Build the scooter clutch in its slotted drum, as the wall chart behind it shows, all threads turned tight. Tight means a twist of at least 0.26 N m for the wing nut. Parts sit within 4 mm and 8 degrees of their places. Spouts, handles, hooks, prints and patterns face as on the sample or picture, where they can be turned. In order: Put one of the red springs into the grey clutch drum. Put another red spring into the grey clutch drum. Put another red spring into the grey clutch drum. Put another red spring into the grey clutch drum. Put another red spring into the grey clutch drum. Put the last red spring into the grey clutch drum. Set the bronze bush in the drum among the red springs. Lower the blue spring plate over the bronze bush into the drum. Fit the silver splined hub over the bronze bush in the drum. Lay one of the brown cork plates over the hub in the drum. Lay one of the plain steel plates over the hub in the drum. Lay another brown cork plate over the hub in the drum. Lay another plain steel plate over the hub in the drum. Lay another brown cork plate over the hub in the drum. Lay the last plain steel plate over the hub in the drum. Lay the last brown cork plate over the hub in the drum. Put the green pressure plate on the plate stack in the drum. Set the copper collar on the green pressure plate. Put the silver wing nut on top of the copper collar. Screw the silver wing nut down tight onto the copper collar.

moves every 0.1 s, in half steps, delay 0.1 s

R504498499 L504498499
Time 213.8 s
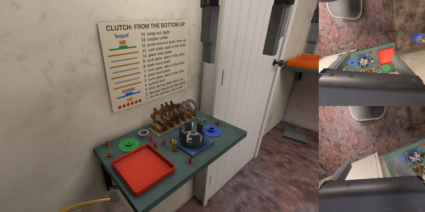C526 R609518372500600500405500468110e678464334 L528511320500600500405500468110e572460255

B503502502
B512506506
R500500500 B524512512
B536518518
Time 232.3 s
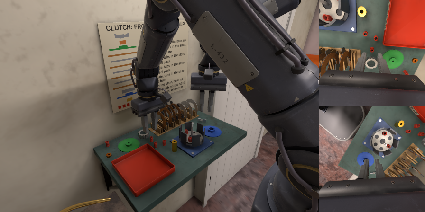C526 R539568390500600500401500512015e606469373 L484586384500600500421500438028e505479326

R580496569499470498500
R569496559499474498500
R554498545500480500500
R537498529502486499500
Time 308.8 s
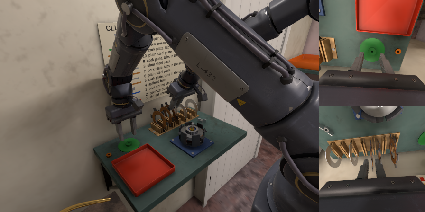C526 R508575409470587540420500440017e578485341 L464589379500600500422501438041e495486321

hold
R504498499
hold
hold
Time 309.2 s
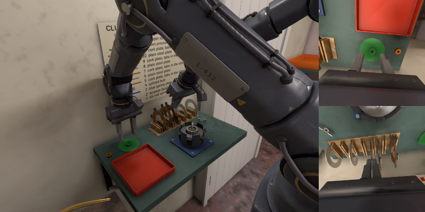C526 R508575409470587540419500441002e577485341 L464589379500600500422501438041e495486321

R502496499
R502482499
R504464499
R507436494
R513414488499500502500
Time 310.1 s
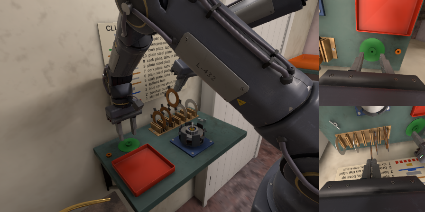C526 R512551403464586535420490441002e595470340 L464589379500600500422501438041e495486321

R528458475475500530500
R528462475475500530500
R528464475475500530500
R528466475475500530500
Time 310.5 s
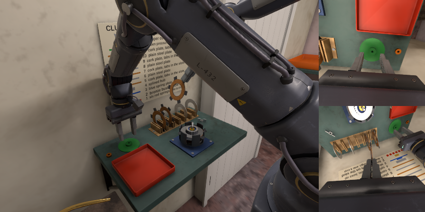C526 R517543399447582522424466445002e608462346 L464589379500600500422501438041e495486321

R526472476475500530500
R526480476475500530500
R524492476475500530500
R524500476475500530500e561508576
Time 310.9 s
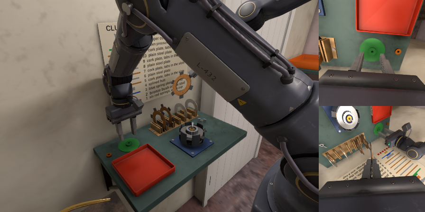C526 R523537393428569506436438455002e629458362 L464589379500600500422501438041e495486321

R522510481478500525500e547516570
R518516482481500522500e534520567
R514520484483500519500e525524568
R515524485483500519500e512524557
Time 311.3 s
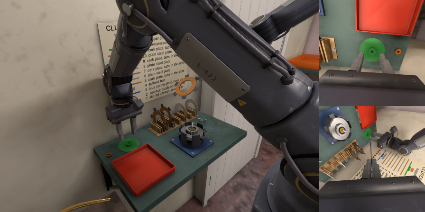C526 R527540389417556497448421466002e638462377 L464589379500600500422501438041e495486321

R513530488485498519500
R511530487485500521500
R513538486484500523500
R516548483480500526500
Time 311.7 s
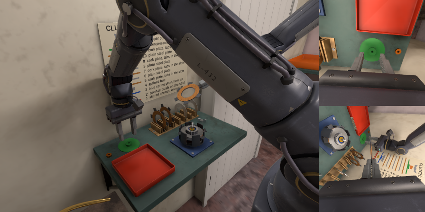C526 R529546387411544492459412475002e636464382 L464589379500600500422501438041e495486321

R517562481475502530500
R517568481475502530500
R514570484480500526500
R512568484485500521500
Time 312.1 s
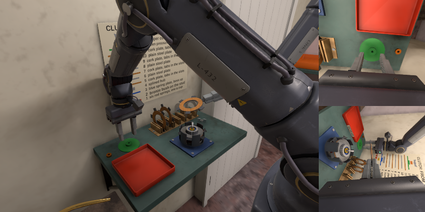C526 R532561382403521487480402492002e620480399 L464589379500600500422500438041e495486321

R507564490489500513500
R504560493
R503546495499500502500
R501526498
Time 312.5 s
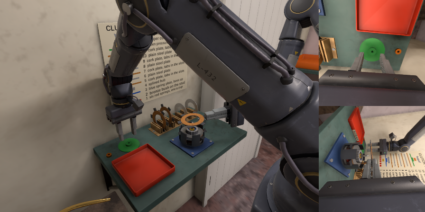C526 R533573381402512486488401498002e612493407 L464589379500600500422500438041e495486321

R502510499
hold
hold
R502500499
R502504499
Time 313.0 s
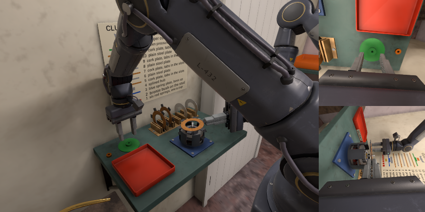C526 R534577381402512486488401498002e610497409 L464589379500600500422501438041e495486321

R502512499
R502516499
R502516499
R502516499
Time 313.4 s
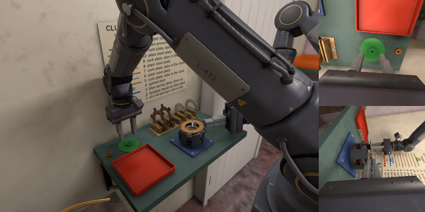C526 R533580381402512486488401498002e608500410 L464589379500600500422501438041e495486321

R502510499
hold
hold
hold
R502498499500500500510
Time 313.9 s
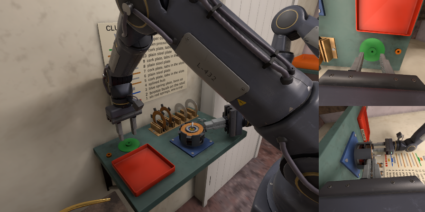C526 R533582381402512486488401498002e608501410 L464589379500600500422501438041e495486321

R502498499500500500506
hold
hold
hold
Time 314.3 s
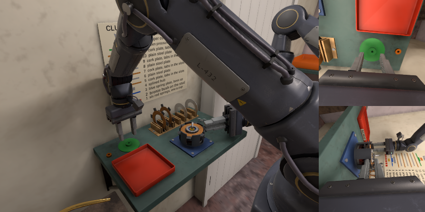C526 R533582381402512486488401498012e608501410 L464589379500600500422501438041e495486321

hold
R508498500500500500509
R520494503501500498500
R524482504508500491500
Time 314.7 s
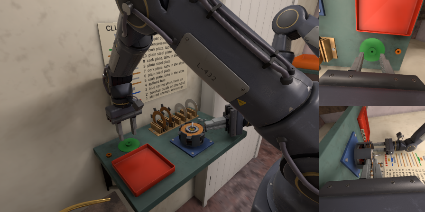C526 R534582381402512486488401498007e608501410 L464589379500600500422501438041e495486321

R519466501516498483500
R512454499522498475500
R510452499523500473500
R509454502523500473500
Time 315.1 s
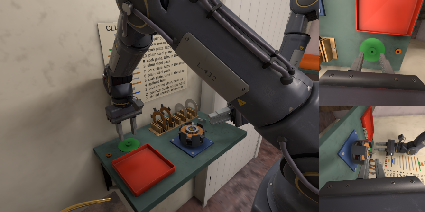C526 R538574381405528488474404486015e614486403 L464589379500600500422501438041e495486321

R506456507523498473500
R503462512523498473500
R499468517525498470500
R491474521525500470500e537468460
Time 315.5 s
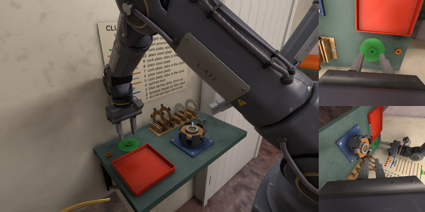C526 R538565384414551494453418468015e627466383 L464589379500600500422501438041e495486321

R487482529523500473500e525484478
R485490533523498473500e513496496 L502498499
R484496538525498472500
R481498543525500472500
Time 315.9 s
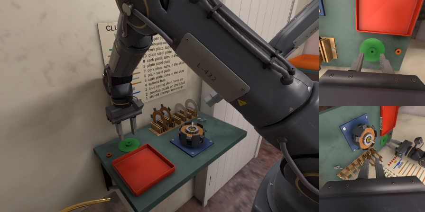C526 R535562391427568504438436454015e631465382 L464589379500600500422500438041e495486321

R479502543525500472500
R481506543523500473500
R480508541523500473500
R482512538525498472500
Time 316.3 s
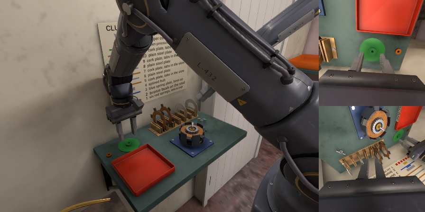C526 R531563399440579515428456446015e629469389 L464589379500600500422500438041e495486321

R480514539525498470500
R480516539525500470500
R482518538523500473500
R481522537523498477500e437522491
